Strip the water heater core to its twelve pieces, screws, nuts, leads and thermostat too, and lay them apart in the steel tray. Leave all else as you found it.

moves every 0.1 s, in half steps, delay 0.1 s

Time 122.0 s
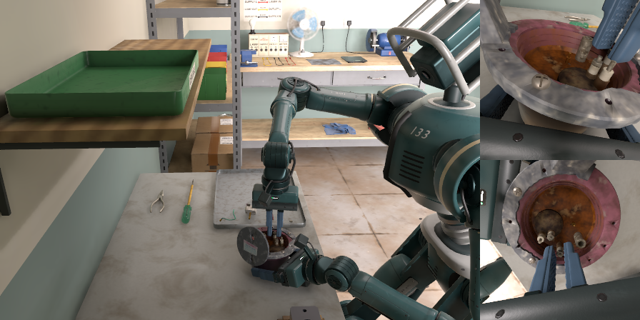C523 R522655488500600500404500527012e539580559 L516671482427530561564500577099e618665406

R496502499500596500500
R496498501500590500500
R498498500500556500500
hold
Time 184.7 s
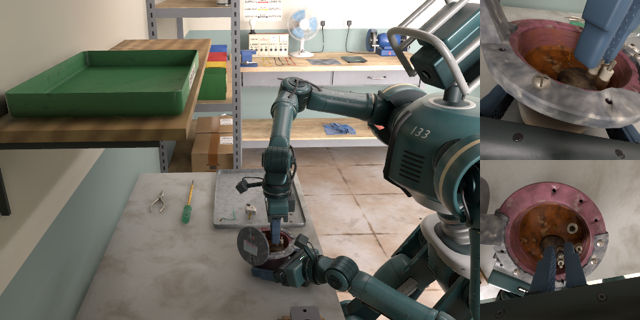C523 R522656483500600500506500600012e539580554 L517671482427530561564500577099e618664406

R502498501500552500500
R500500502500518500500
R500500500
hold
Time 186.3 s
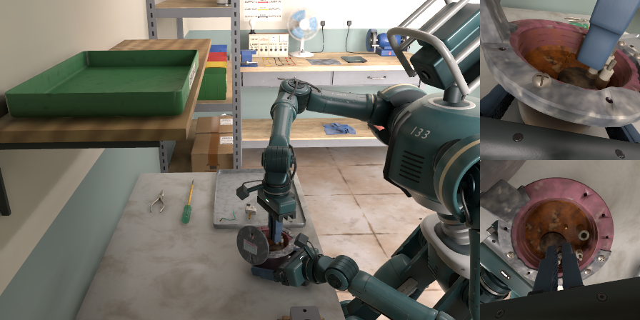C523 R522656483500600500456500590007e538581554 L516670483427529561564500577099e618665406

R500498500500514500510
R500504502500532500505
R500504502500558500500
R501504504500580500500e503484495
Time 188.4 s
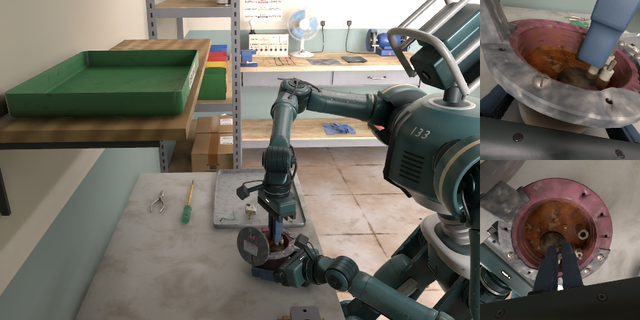C523 R522655483499600500456500590007e539580554 L517671482427530561564500577099e618665406

hold
hold
R500484500
R500468500
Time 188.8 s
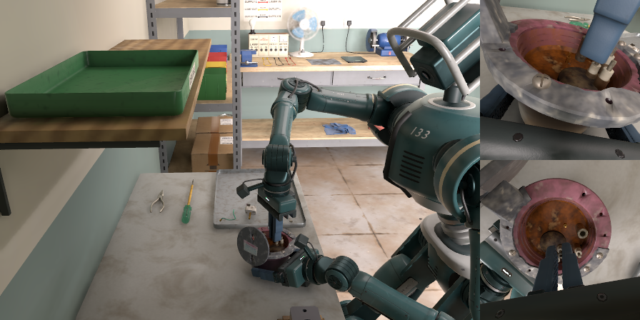C523 R522654483500600500457500590007e539580554 L517671482427530561564500577099e618665406

R500464502
R502468501
R502480500
hold
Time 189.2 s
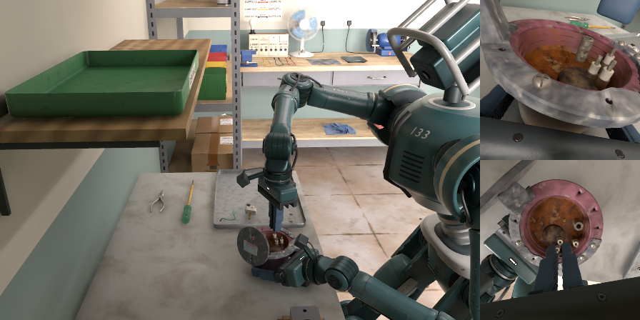C523 R522647483499600500457500590007e539576555 L517671482427530561564500577099e618665406

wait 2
R500500500
R501500504
R505498519500496500500
R511494543500494500500
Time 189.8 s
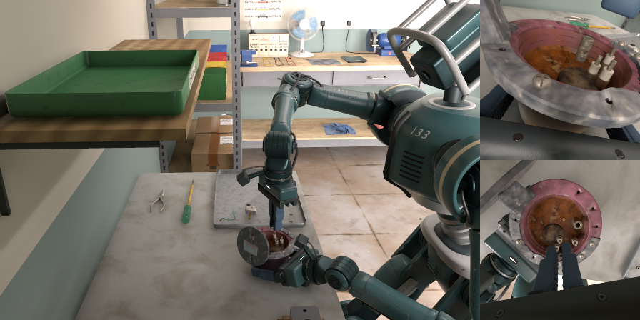C523 R522647484499600500456500590007e540576557 L517671482427530561564500577099e618665406

R516492570500492500500
R521490594500488500500e520484590
R525494609500486500500e531488606
R528500619501484498500e540496612
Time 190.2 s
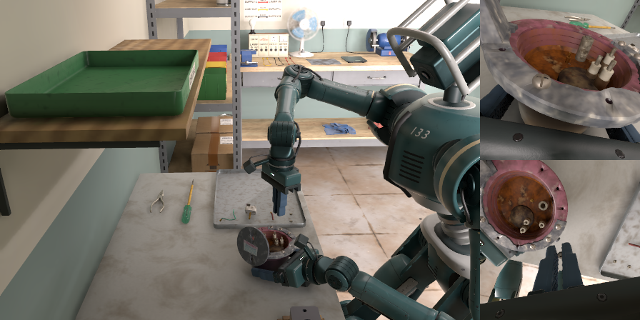C523 R527645504499600499448500586007e544573576 L517671482427530561564500577099e618664406

R528514621501484498500
R528528619502484500500
R527540615502486500500
R526548611500486500500
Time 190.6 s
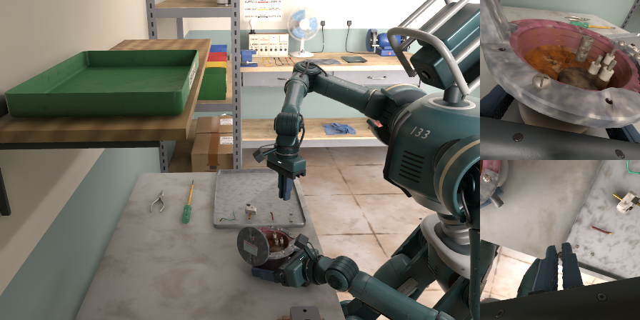C523 R532649527499600500440500580007e553576594 L517671482427530561564500577099e618665406

R525552607500486500500
R523554601502488500500e573530570
R519556584502488500500e560526549
R514558563500490500500
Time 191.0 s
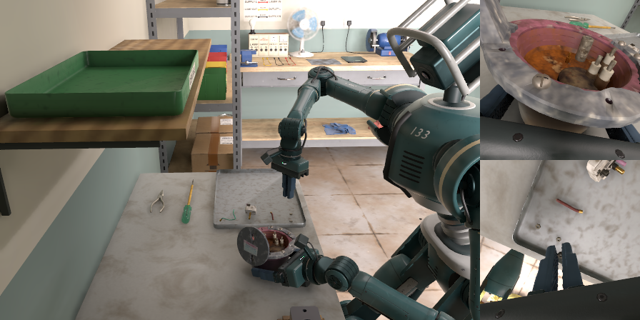C523 R538662552500600500431500572007e572585616 L517671482427530561564500577099e618665406

R510556539
R504552517
R500540506
R498526500
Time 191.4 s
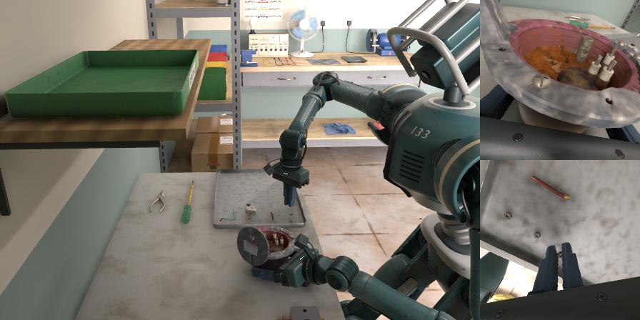C523 R539673557500600500429500571007e575589618 L517671482427530561564500577099e618664406

R500512500
hold
hold
hold
R500500500500500500510
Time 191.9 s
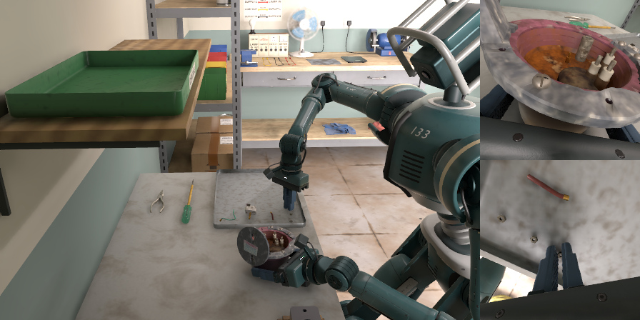C523 R539675558500600500429500571007e574590618 L517671482427530561564500577099e618664406

hold
hold
hold
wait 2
R496480499500500500513 L500498500500500500511
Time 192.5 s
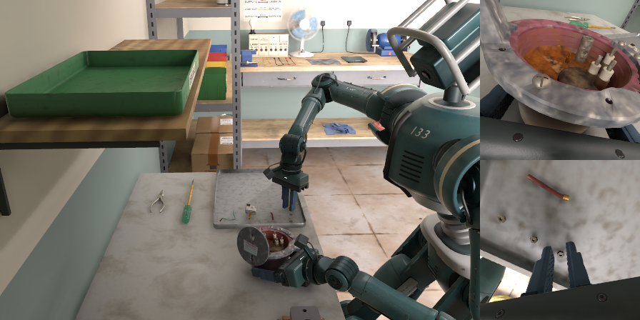C523 R539675558500600500429500571017e574590618 L517671482427530561564500577099e618664406

R488458501500498500500
R460448504501488504500
R432446507502476508500e487474489 L504502499
R409448508504468509500e474472480 L516498488e520500497
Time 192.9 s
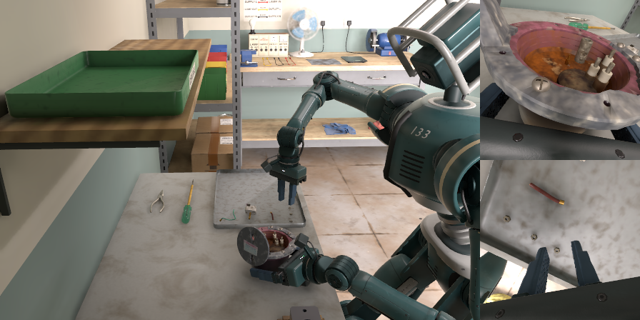C523 R535668558499600500427499568030e574588618 L517670482426529561564500577110e618664406

R396456512505466511500e467478475 L531490474e538496488
R389470509503466512500 L548478459e552482468
R385484510502468510500 L558472452497500497500e556472453
R383498511502470510500 L552478460485500481500e526478465
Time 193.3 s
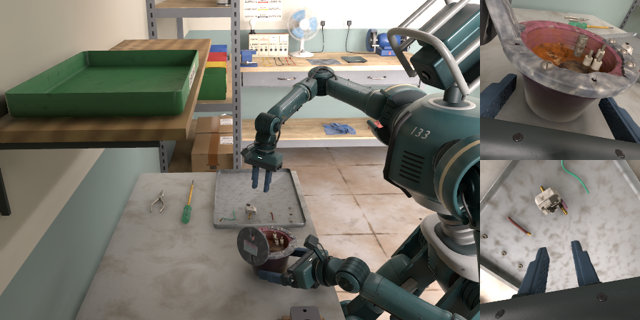C523 R510658560490600501411491545030e565583610 L525667476427530561564500577110e628661399

R383508511503470512500 L538486472470502464500
R385510510503470512500 L527484477464502455500
R387512510503470512500 L526478479461500452500e390492488
R395512510503472512500 L522462482459500452500
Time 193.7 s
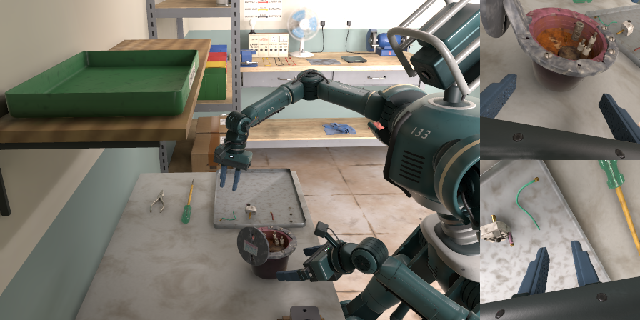C523 R487659562484599500405484526030e557585603 L532664470437556554564499577110e622660397

R405512509502476510500 L518446483460500454500
R421510507502480508500 L515430486464502455500
R437508505502482508500 L514418488467502461500e334426527
R458506504501488506500 L512418491471502468500e354382487
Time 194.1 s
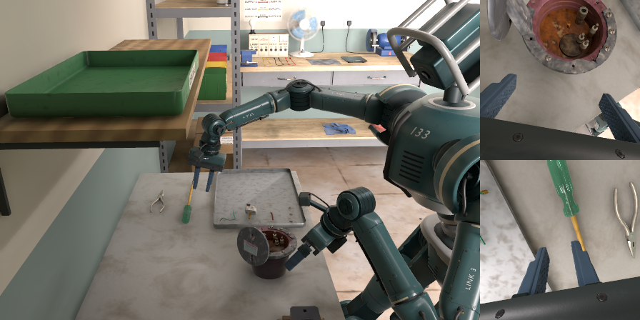C523 R467661564478598498403478507030e548590591 L537652466461586533564499577110e590655401

R476504502501494504500 L510422491477500475500e388358464
R484502502500496502500 L508426492481502480500e418360469
R490502502 L505428495485518491500e445380479
R496502501 L500430500490536502500e467400484
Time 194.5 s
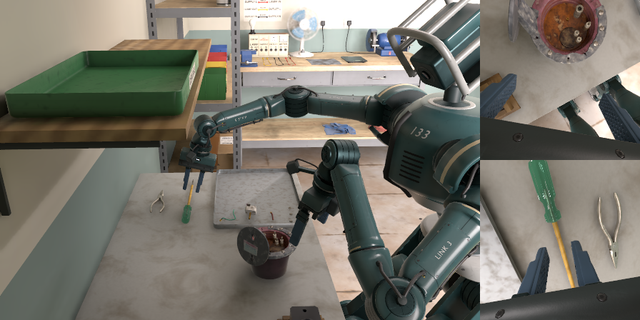C523 R460662565476597497403476500030e544594584 L539633464480597516566501575110e562621395

L500434506493548512500e483408475
L500436508497552519500e497410472
L498438509499554521500e510414465
L496438509499556521500e515416469
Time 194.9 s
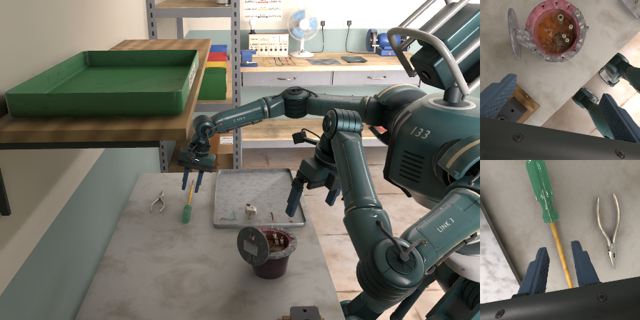C523 R459662565476597497403476500030e544594584 L539621465477596518585511551110e560606391

L499440511499556521500e513438478
L499442511499556521500e508464492
L499444511500556523500
L499444511498556523500
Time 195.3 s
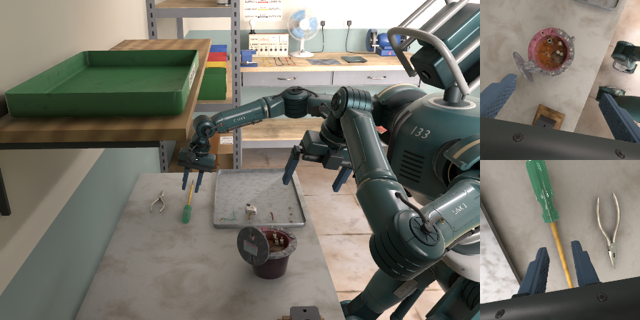C523 R459662565476597497403476500030e544593584 L539606468471591529596528505110e563592386

L499444513497556521500
L501444512497556521500
L500444510499556521500
L500444510499556521500
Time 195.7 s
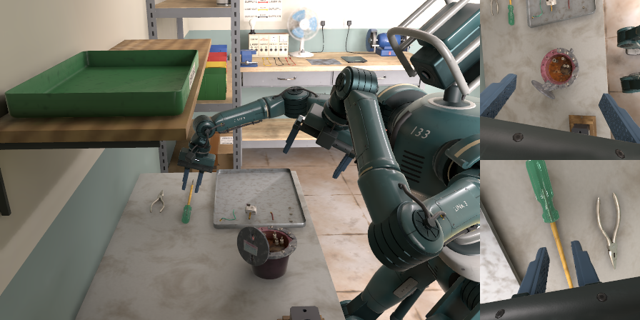C523 R459662565476597497403476500030e544594584 L539595470471588539586542470110e562590387

L500446510497556521500
L502448510497554521500
L502452510499550519500
L502456508498544517500e496482507
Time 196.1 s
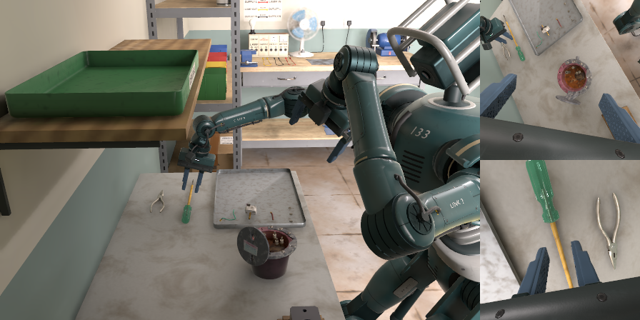C523 R459662565476597497403476500030e544593584 L539582472476584549558552438110e559587391

L502464508500536515500e503470503
L501472506499528513500e502478501
L501478504500522508500
L500484502500514506500
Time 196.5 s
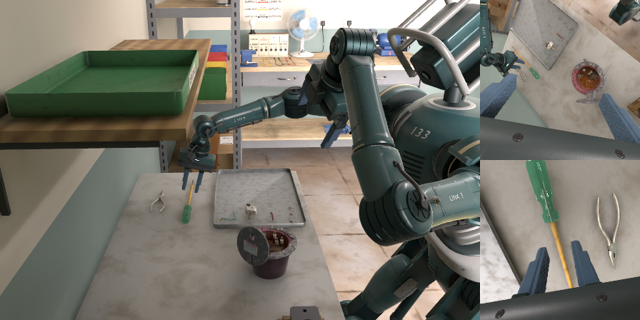C523 R459662565476597497403476500030e544594584 L539574474481582554532557424110e559583392

L500494502499508504500
L500498500
L500500500
hold
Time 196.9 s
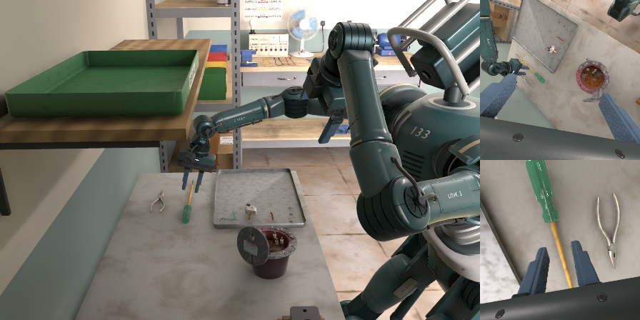C523 R459662565476597497403476500030e544593584 L539572474483582555524557422110e558582393

R500504498500500500489 L500500500500500500460
R497520495 L500500500500500500460
R494538493500498500500 L500500500501498498460
R492548492 L500500500501498498460
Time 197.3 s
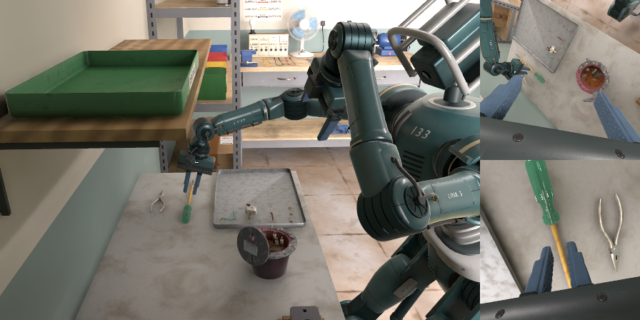C523 R459665564476597497403476500019e544595583 L539572474483582555524557422091e558582393

R492550494 L500500500500500500460
R495540495 L500500500500500502467
R496526499 L500500500500500500500
R498514499
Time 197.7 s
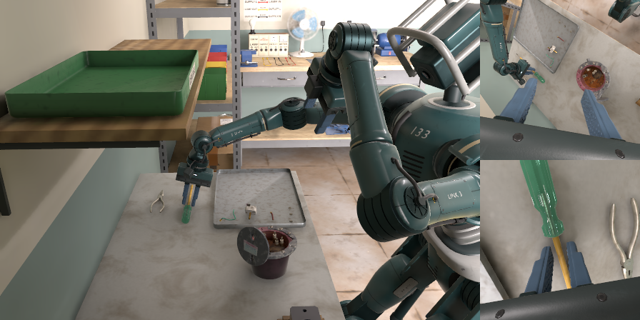C523 R458675563476597497403476499019e542601579 L539572474483582555525558422055e558582393

hold
hold
hold
R500502500500500500481
hold
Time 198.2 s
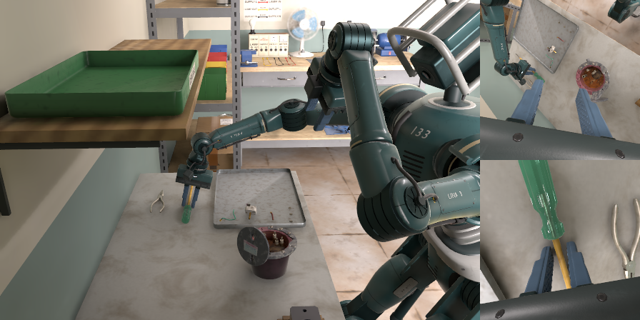C523 R457676563476597497403476499014e542602578 L540572474483582555525557422044e558582393

hold
hold
hold
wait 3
R500478500
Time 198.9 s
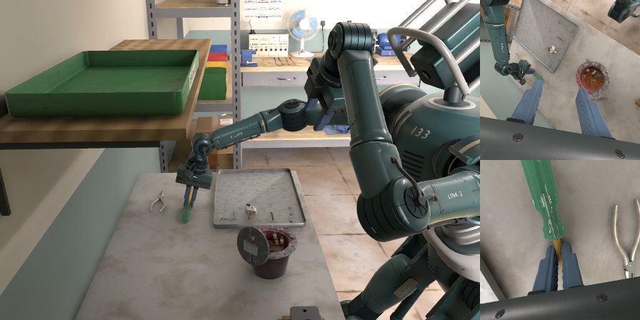C523 R457676563476597497403476499007e542602578 L539572474483582555525557422044e558582393

R502456500
R507430496
R515412486498498500500
R528402472489496499500
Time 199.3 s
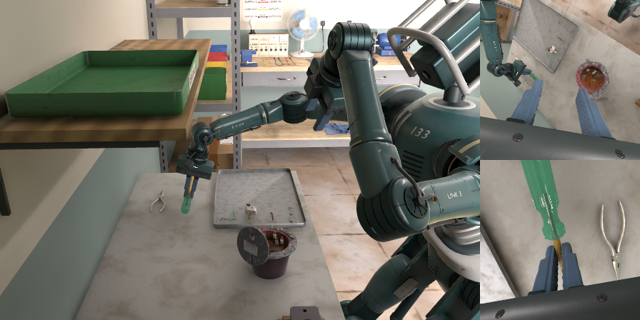C523 R459662561475597496403475499007e544594583 L539572474483582555525557422044e558582393

R544404460481494497500
R552406452476492496500e528456547
R556410445476492494500e531460540
R562414441476492494500e527466534
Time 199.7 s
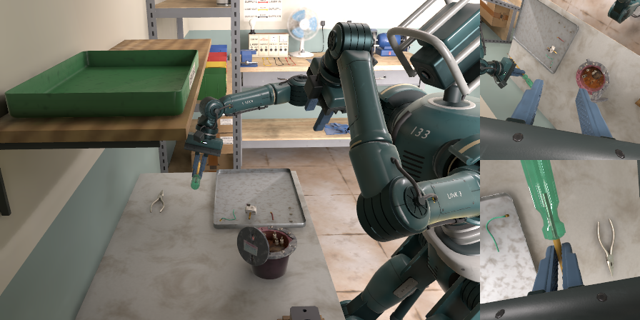C523 R468643553478596482403477498007e549586591 L539572474483582555525557422044e558582393

R562416441476492496500
R564418441476492496500
R567420438476492496500
R568426435474492494500
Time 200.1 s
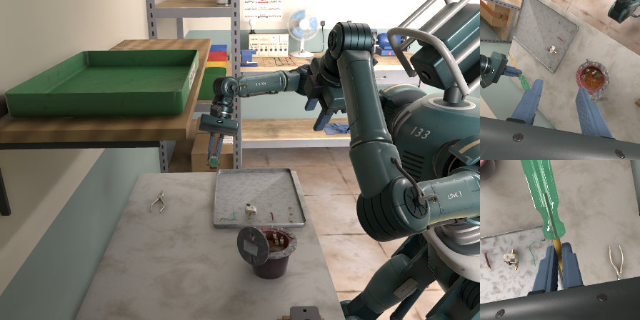C523 R483623538483591462402480497007e556579600 L539572474483582555525557422044e558582393

R572432433474492494500
R575440430474492494500
R580446426472492495500
R584458423470490495500e517502518
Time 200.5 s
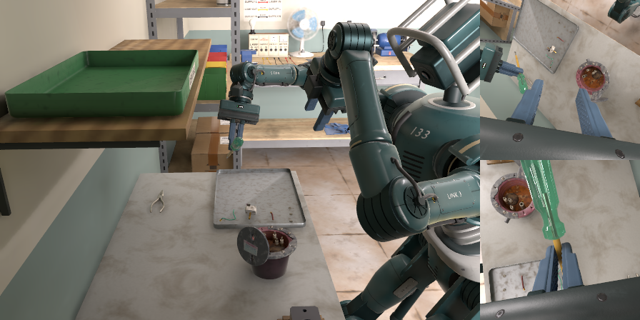C523 R500610523488582444402483495007e560578605 L539572474483582555525557422044e558582393

R585468421470490495500e514504515
R585476421472492495500e509510512
R584482423474492494500e504512507
R577484429476492496500e500506502
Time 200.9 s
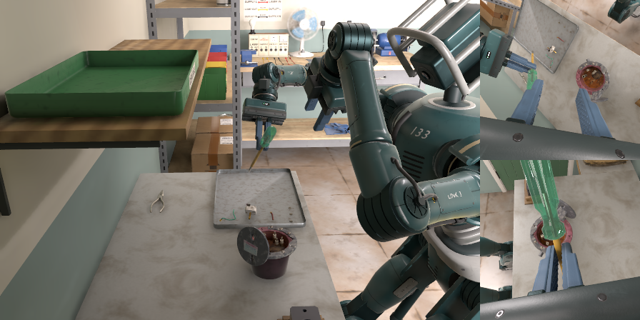C523 R516604508494570429402484493007e562579607 L539572474483582555525557422044e558582393

R569486437478494495500e498506499
R557488447483494496500e495504497
R547492457485496498500
R533494469489496499500
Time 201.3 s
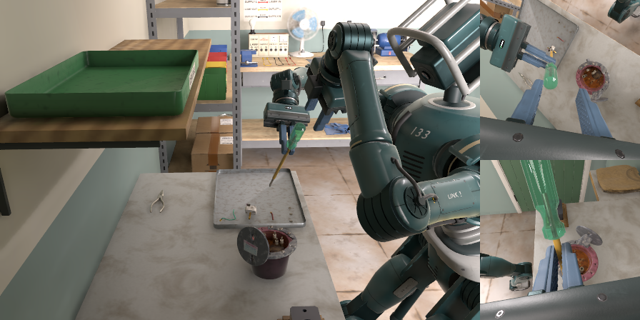C523 R530601495499560420402486490007e562579607 L539572474483582555525557422044e558582393

R522494480493498498500
R512496491
hold
hold
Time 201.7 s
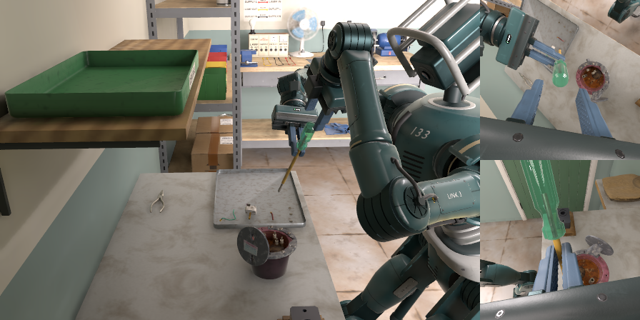C523 R535601491501556417401486490007e561580606 L539572474483582555525557422044e558582393

hold
hold
L497516511
L493532522
L489546532
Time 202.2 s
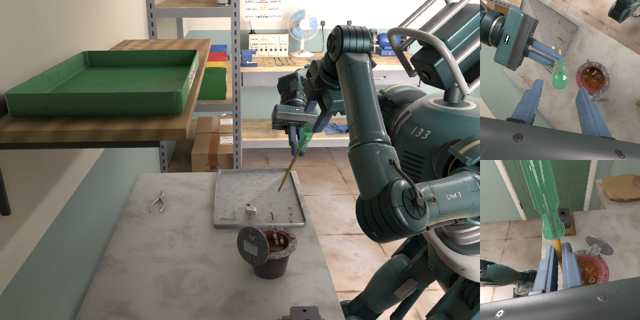C523 R535601491501556417401486490007e561580606 L539575476483582555525557422044e558583394

L488554536
L490552535
L491548531
L492538525
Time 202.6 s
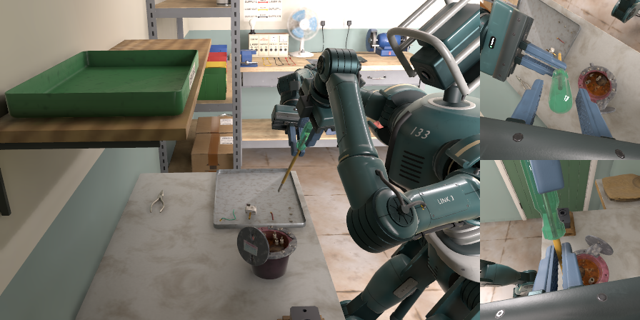C523 R534601491501556417401486490007e561580606 L537586483483582555525557422044e556588396

L494526518
L498514509
hold
hold
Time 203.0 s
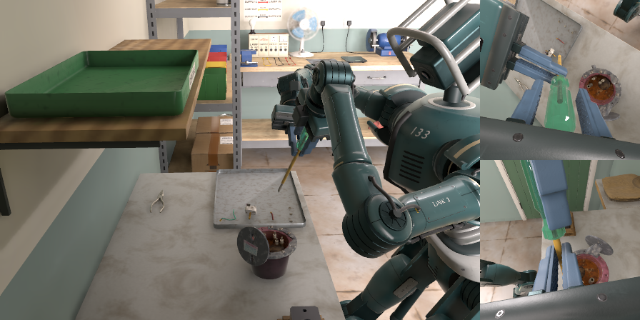C523 R534601491501556417401486490007e561580606 L536591486483582555525557422044e554592398

hold
L500500502
L503504503
L503508505
L502508508
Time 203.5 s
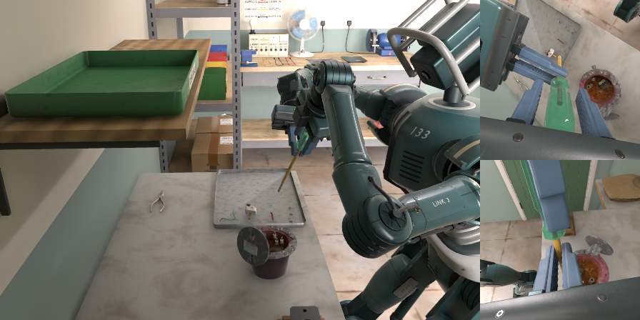C523 R534601491501556417401486490007e561580606 L536591487483582555525557422044e554592398

L502508508
L500510506
L497510505
L498510507
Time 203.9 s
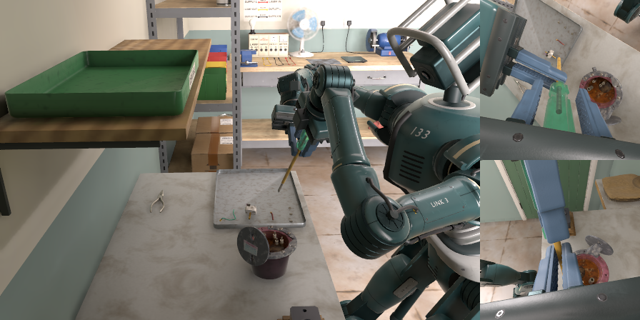C523 R534601491501556417401486490007e561580606 L536594489483582555525557422044e554593398

L498508507
L500500500
hold
hold
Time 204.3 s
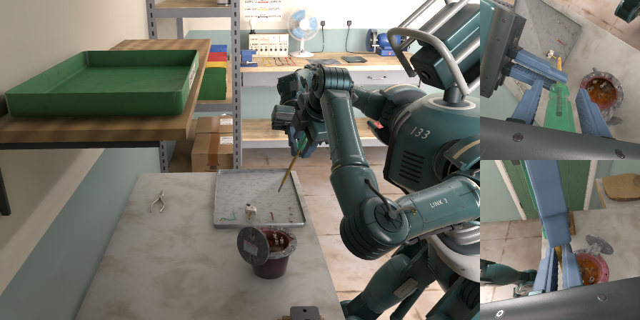C523 R534601491501556417401486490007e561580606 L536594489483582555525557422044e554593399

L500500500
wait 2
L500500500500500500460
L500500500500500500460
L500500500500500500460
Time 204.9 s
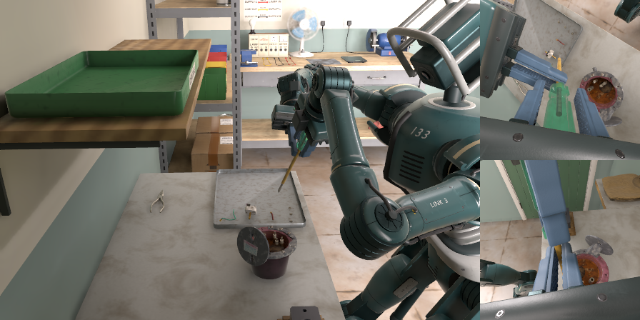C523 R534601491501556417401486490007e561580606 L536594489483582555525557422031e554593399

hold
hold
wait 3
R500500500500500500526
hold
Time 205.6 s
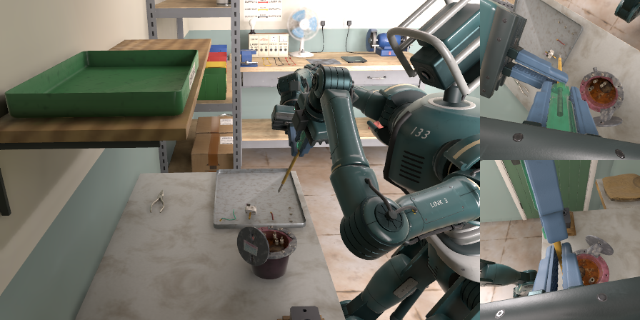C523 R535601491501556417401486490007e561580606 L536594489483582555525558422023e554593399

hold
R500500502
hold
hold
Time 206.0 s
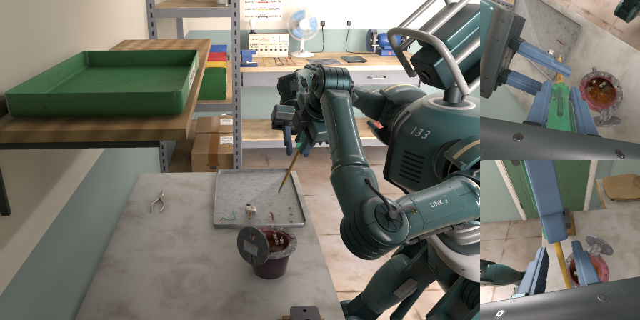C523 R534601491501556417401486490033e561580606 L536594489483582555525557422023e554593399

hold
hold
R500490516500500500497
R498478533
R485472549500496500500
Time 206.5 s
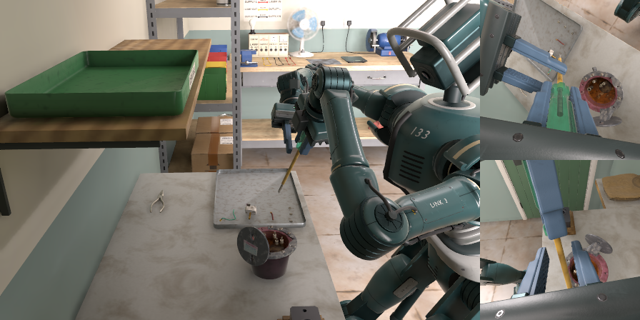C523 R534599494501556417401486490030e562580607 L536594489483582555525557422023e554593399

R468476555502492501500
R440504534504486501500
R415534507506480500500 L500500500
R405550491508478500500e437514437
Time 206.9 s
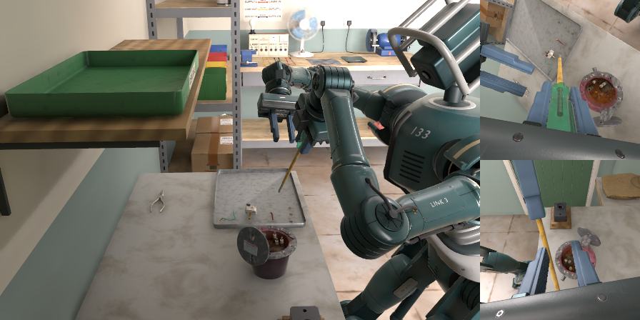C523 R525598502507558419403486482030e564582609 L536594489483582555525557422023e554593399

R404552487508478500500e436514427 L498500500
R407554484509480502500e441516422 L491494504493496498500
R413560481509480502500e443518411 L482490509486492493500
R431574470509476502500e447524402 L477486514481488490500
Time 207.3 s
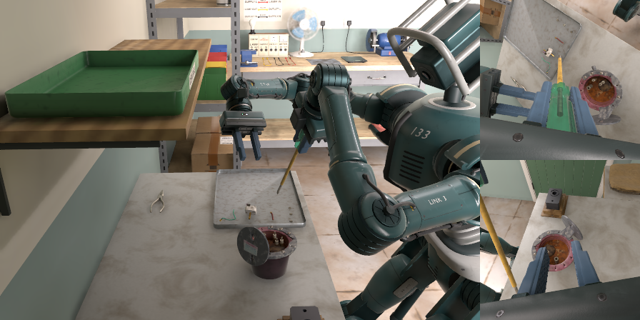C523 R504609500520563425407488465030e550586594 L534593489483584551527554420023e553592400

R454584458511472501500e455526396 L471484516477484489500
R491586447511474503500e468526413 L469482516476484487500e487438555
R523584443509476504500e482528436 L469480518476484487500e496434549
R536574448509480502500 L469480518477484489500e501430551
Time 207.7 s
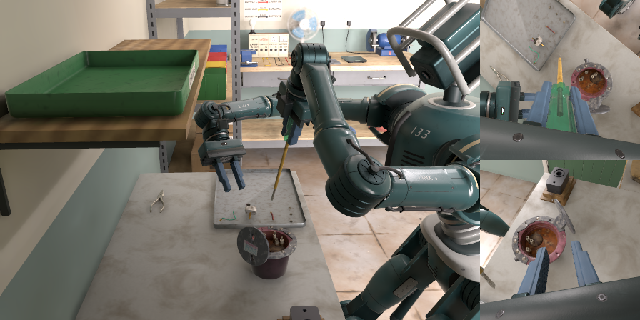C523 R498627490534568435417490446030e540592573 L528590493487593534541536416023e549580411

R535562452506484500500 L471484516477484489500e505434552
R531552459 L474492513477486489500e507442554
R525544467502498501500 L480500509477486489500e509452551
R517530477 L489508505479486489500e508462541
